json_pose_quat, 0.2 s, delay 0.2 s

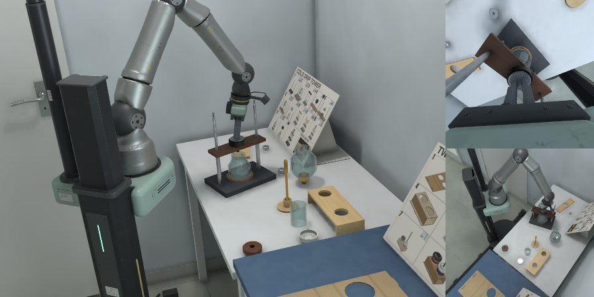R 403 -195 191, -4 17 -98, -96 -27 0, 11. Base. Camera -1237 -926 954, 82 40 -41, 40 -91 -9
{"arm": {"position": [0.403, -0.195, 0.191], "rotation": [0.054, -0.793, 0.603, 0.068], "gripper": 0.011}, "base": [0.000, 0.000, 0.000]}

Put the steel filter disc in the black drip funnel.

{"arm": {"position": [0.403, -0.195, 0.175], "rotation": [0.054, -0.794, 0.602, 0.067], "gripper": 0.000}}
